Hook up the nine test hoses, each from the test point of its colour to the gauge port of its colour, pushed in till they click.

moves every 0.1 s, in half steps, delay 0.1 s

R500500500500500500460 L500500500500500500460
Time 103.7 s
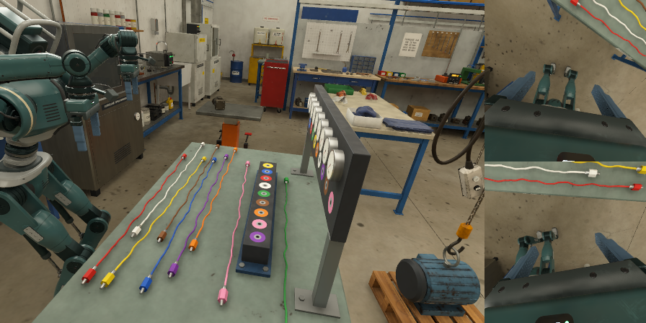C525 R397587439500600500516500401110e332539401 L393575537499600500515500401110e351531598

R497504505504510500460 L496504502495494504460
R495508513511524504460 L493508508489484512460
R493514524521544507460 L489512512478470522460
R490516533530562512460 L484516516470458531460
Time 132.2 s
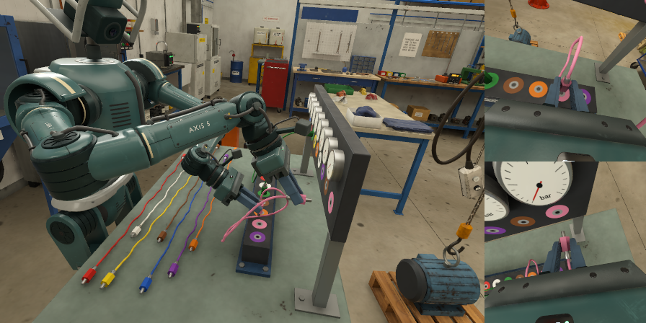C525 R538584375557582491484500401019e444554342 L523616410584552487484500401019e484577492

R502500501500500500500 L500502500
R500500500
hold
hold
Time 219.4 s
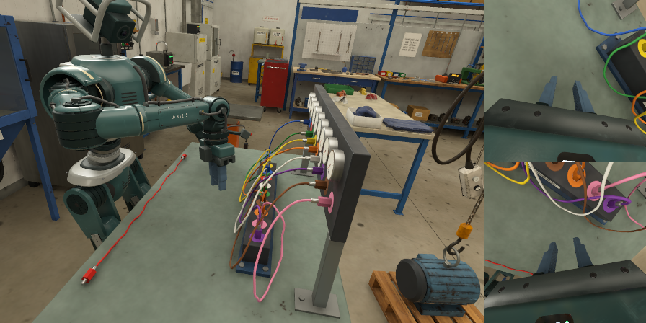C525 R491606418507599491559488420032e427552380 L492637524556581519552484416032e460599589

B500467499
B500465499
B500463500
B500462500
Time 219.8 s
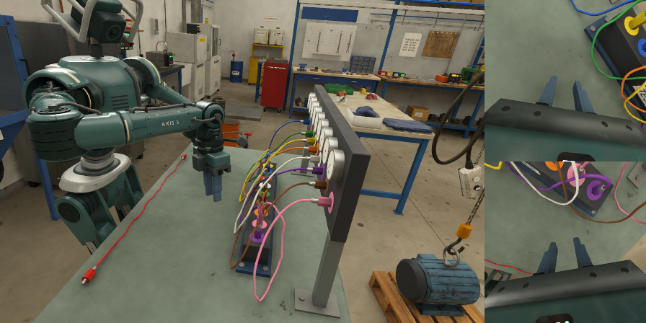C525 R489606404507599491559488420032e425552366 L490637509556581519552484416032e458599575

B500462500
B500463499
B500465499
B500467499
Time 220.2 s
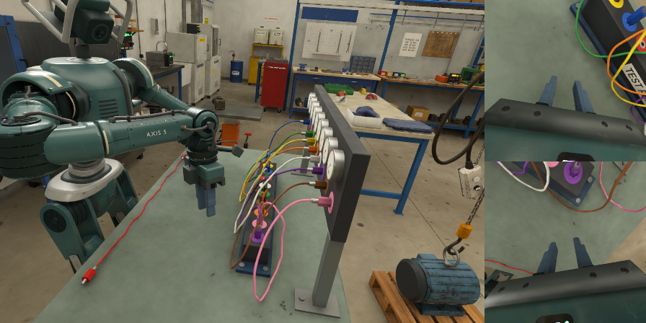C525 R487606388507599491558488420032e422552350 L488637493556581519552485416032e456599559

B500469500
B500472500
B500477500
B500481500
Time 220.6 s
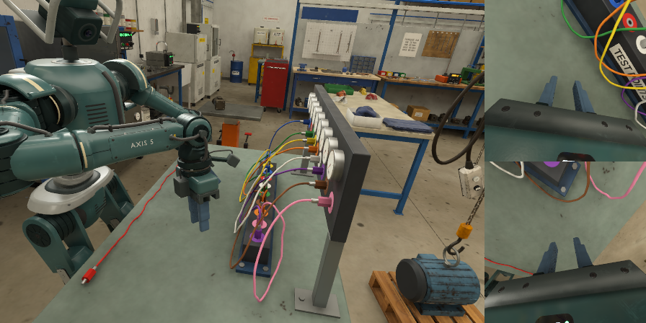C525 R485606375508599491558488420032e420552337 L486637480556581519551485416032e454599546

B499486500
B499490500
hold
hold
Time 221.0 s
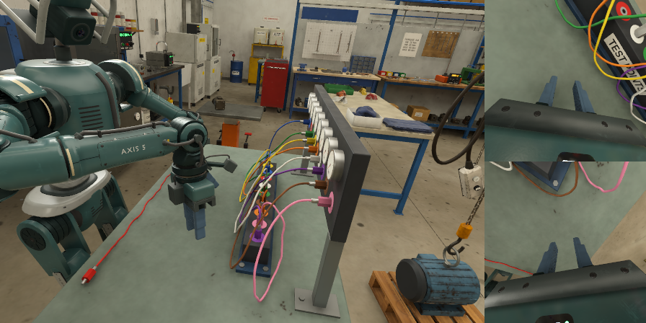C525 R483606369508599491558488420032e419552330 L485637475556581519551485416032e453599539

hold
R480510502495492504500 L492504530498492503500
R458522501492482509500 L483508562499482506500
R436538503488474516500 L475510596500472512500
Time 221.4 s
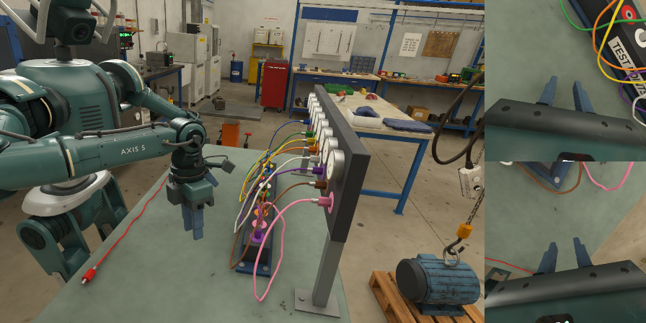C525 R480608370505599489564488424032e418553330 L483638481553582522557485419032e450599544

R423548502485470522500 L470510617502466513500e456480576
R418556502483468522500 L465512625504462514500e452472581
R419556500483468522500 L461514625505460512500e447470576
R418554502483468522500 L455510624506458513500e445466572
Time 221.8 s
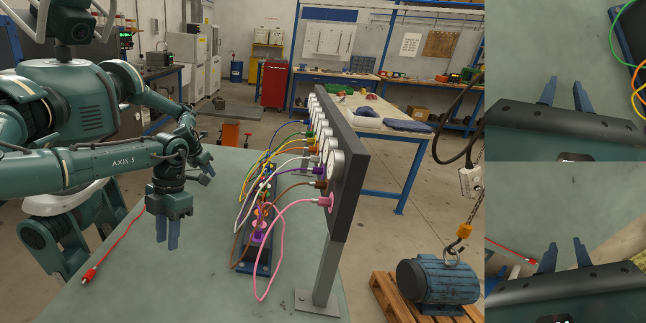C525 R465618370495598479579491439032e416555329 L477640503539586534575492434032e443595556

R417548503483468522500 L448506623507458511500
R412542505484468521500 L437498614508462509500
R405536505485466519500 L426490605509464508500
R396532505487466515500e494512499 L413482595509464508500
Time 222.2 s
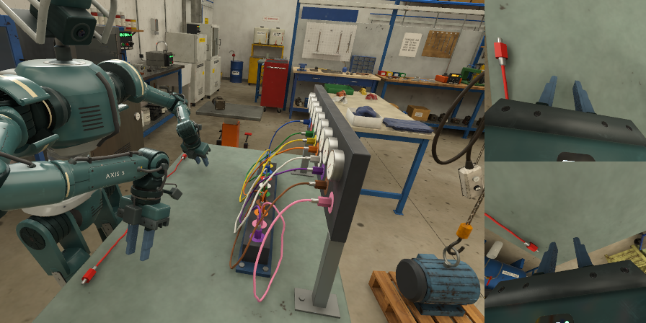C525 R447627371487593465592498461032e416559328 L465640529521586547591501458032e430587571

R396526505486468513500 L408480584509468505500
R406522504487472511500 L416482567508472502500
R419522504490474510500 L428486553508476502500
R446522501492480509500 L451498534505482503500
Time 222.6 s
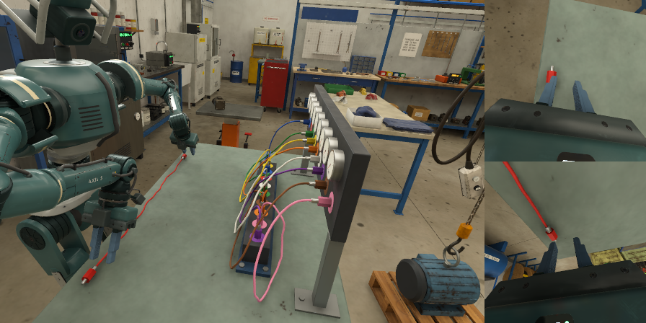C525 R426633372489588453598504483032e415562328 L447636545507583556598505480032e417573582

R471520502494486506500 L473508519503488502500
R488514500 L491508508
R497506501499498502500 L498502503
hold
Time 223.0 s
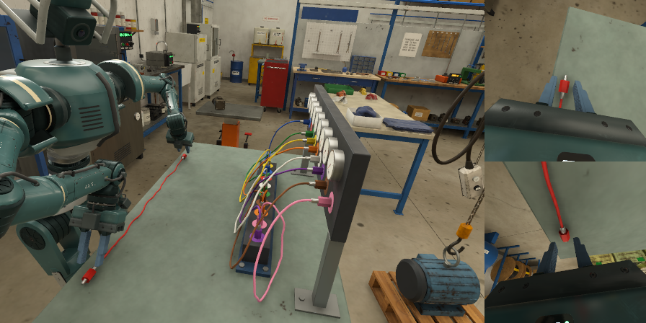C525 R420636372490586449599507491032e416566329 L442637549502582558599507487032e414568583

hold
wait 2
R498500499
hold
hold
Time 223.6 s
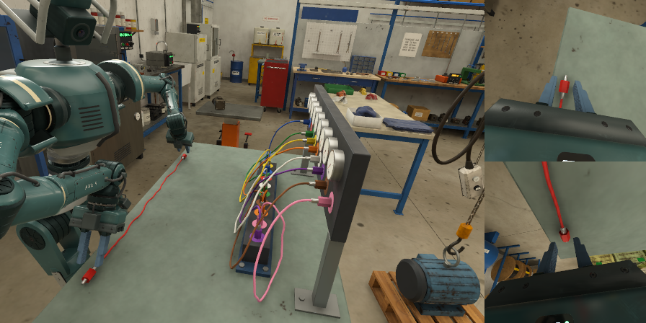C525 R420636372490586449599507491032e416566329 L442637549502582558599507487032e414568583

hold
R498514492500504500500 L499516495499500502500
R496528486500506500500 L499530490
R497532489500506500500 L500532493
R499528495 L499528497500502500500
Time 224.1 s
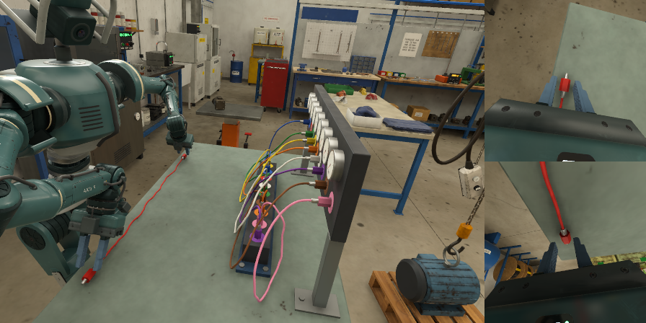C525 R419639371488586449599507489032e415567328 L442640548501582557599507487032e415571583

R500518500 L499520497
R500510500 L500510500
L500504500
hold
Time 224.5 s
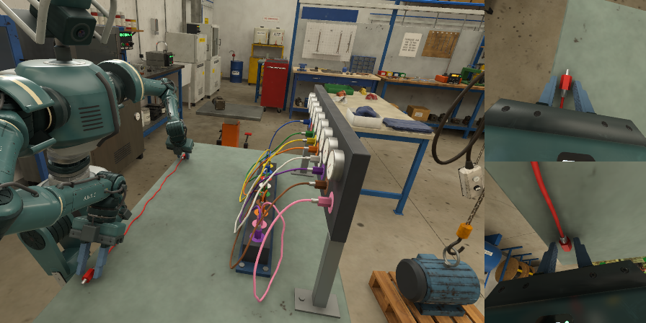C525 R419643370488586450599507488032e415569329 L442644548502582557599507486032e415573582

hold
R502500501500500500468 L500500500500500500468
hold
R500500500
hold
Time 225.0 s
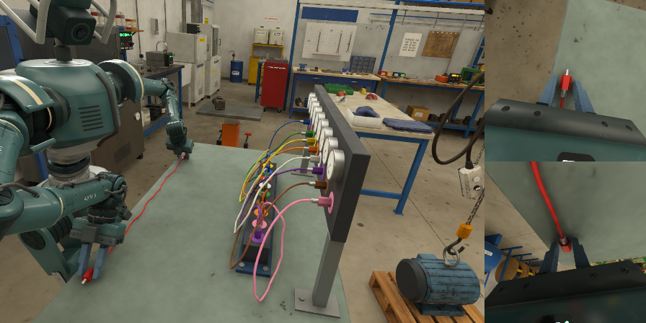C525 R419643370488586450599507488022e415569329 L442644548502582558599507486032e415573582

hold
hold
hold
hold
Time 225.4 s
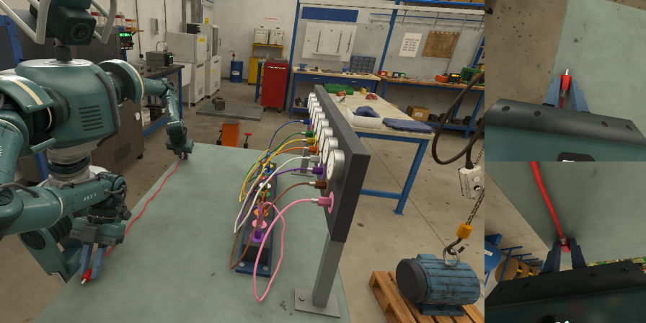C525 R419643370488586450599507488019e415569329 L442644548502582558599507486020e415573582

R508490509501502498500 L508490498500502500500
R523474525505504496500 L525474496499506502500
R546468549509510492500e537484519 L552466490497512501500
R571474577515516486500e559490538 L580470486497520501500
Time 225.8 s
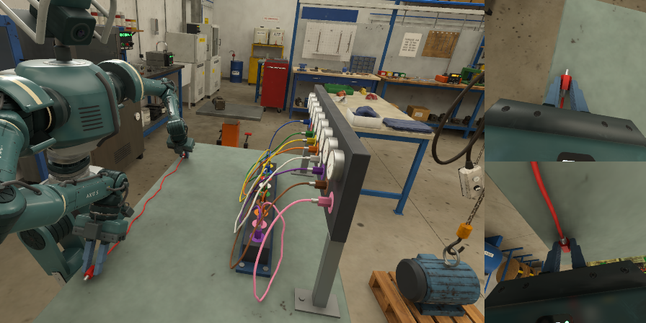C525 R423640373489587452599505486019e419568331 L445641547503582557598508483019e417573582

R587482598518518480500e570498551 L596476481499526502500
R587488605522518478500e564506557 L598480478499526502500
R586486607523520476500e556504555 L596476474500528500500e545518477
R583480609524520474500 L591468474498530499500e540510479
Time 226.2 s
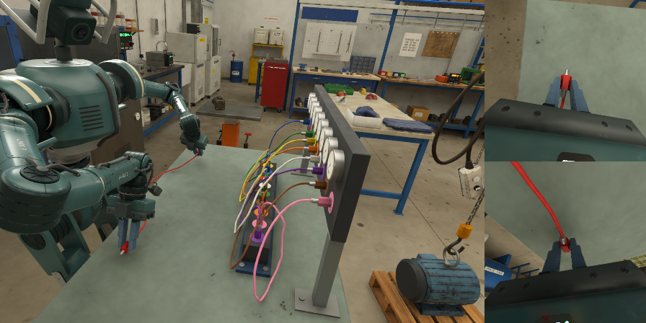C525 R438637391495593463597495474019e430568339 L462636543511583555594509468019e422577579

R580474610525520473500 L588462472498532499500e536506481
R577468611526518471500 L581456471498532499500
R574464612528518472500 L578450469501532498500
R573462611527520474500 L576448468501532498500
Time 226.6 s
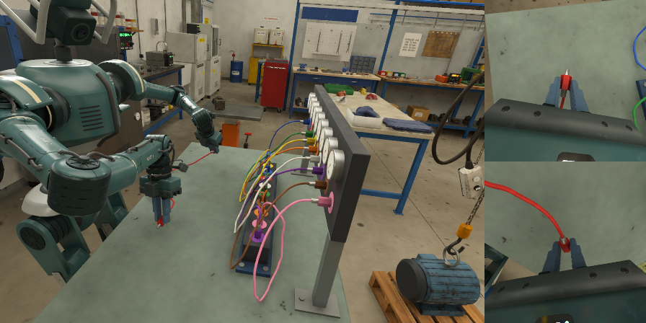C525 R457631417511598481588482457019e443568355 L483627536524583549583508445019e433579573

R573464611525520473500 L574448467501532498500
R574462612525520473500 L574448467503532499500
R574464612527518474500e529492570 L574448467503532499500
R575464610527520474500e525494569 L574448467503532499500
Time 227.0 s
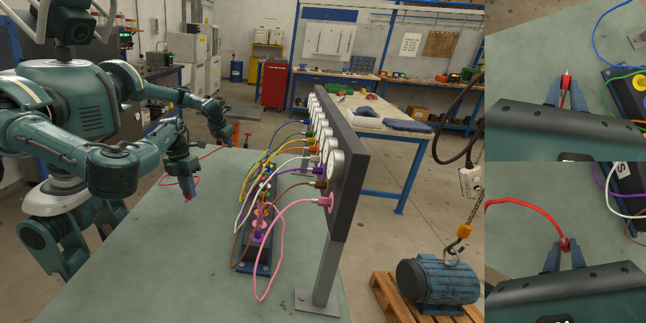C525 R471624438526596494578476443019e448569366 L497618530534583544571509430019e439579569

R579466607528520472500e520502574 L574444467504534500500
R582470607528522472500e515508578 L575440465504536500500
R589474602529524470500e511508578 L578432464505538499500
R593478595530526469500e506510577 L579424462505540499500
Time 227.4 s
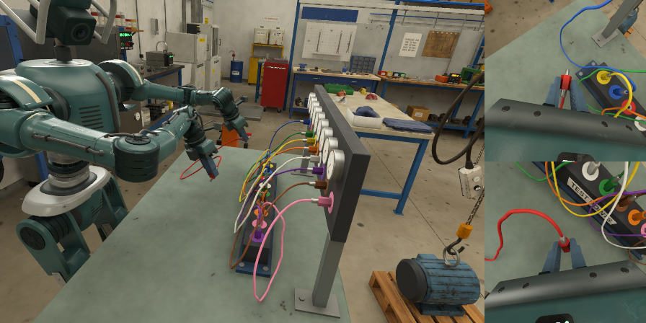C525 R487617461544590507563475427019e453568383 L513606523544582537551511415019e447576563

R598482582530526469500 L580422461507542500500
R601488565532526468500 L582426462507542500500
R604492543532528468500 L587440460507542500500
R604496520532528468500 L595458460506544501500
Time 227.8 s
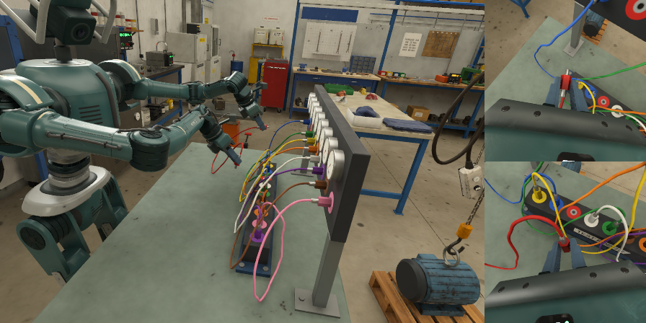C525 R508613479564575515543481411019e454571398 L531590515553581526524515404019e456570555

R596502502529526470500e492526526 L593478463506542501500e533474450
R580510488526522475500e494522515 L585492468506536501500e528480451
R557514484518516480500 L571500476504526500500e522488457
R536520486512510486500 L553504484503518499500e517490466
